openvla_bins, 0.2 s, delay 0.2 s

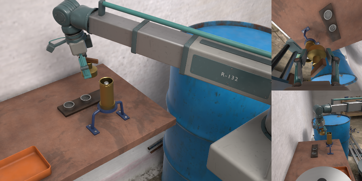R -175 -74 1315, 19 78 60, -17 -57 80, 58. Camera 929, 1 -81 -58

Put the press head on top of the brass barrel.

138 133 124 128 126 127 127
